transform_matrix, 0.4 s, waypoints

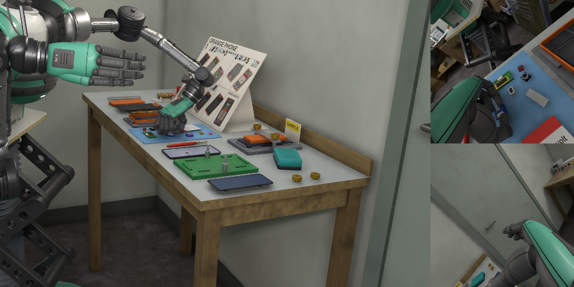R 394 -346 1167, 54 82 -20, 84 -54 9, 96, tips 15 -12 123, 21 106 124, 4 106 125, -13 107 122, -28 104 102. L 420 274 820, 0 0 -100, 86 52 0, 7, tips 18 -31 106, 18 -62 107, 6 -44 72, -10 -40 64, -21 -39 58. Camera 645 -1410 1354, -4 95 -31, 100 7 7
right matrix: 0.031 0.839 0.544 0.394 0.214 -0.537 0.816 -0.346 0.976 0.091 -0.196 1.167; gripper: 0.096; thumb: 0.015 -0.012 0.123; index: 0.021 0.106 0.124; middle: 0.004 0.106 0.125; ring: -0.013 0.107 0.122; little: -0.028 0.104 0.102
left matrix: -0.516 0.857 -0.003 0.420 0.857 0.516 -0.002 0.274 0.000 -0.003 -1.000 0.820; gripper: 0.007; thumb: 0.018 -0.031 0.106; index: 0.018 -0.062 0.107; middle: 0.006 -0.044 0.072; ring: -0.010 -0.040 0.064; little: -0.021 -0.039 0.058

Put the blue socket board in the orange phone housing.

right matrix: 0.031 0.840 0.542 0.394 0.214 -0.536 0.817 -0.346 0.976 0.091 -0.196 1.167
left matrix: -0.507 0.861 -0.044 0.397 0.860 0.509 0.038 0.295 0.055 -0.019 -0.998 0.848; gripper: 0.004; thumb: 0.018 -0.033 0.105; index: 0.019 -0.060 0.106; middle: 0.006 -0.044 0.068; ring: -0.010 -0.040 0.060; little: -0.021 -0.040 0.054
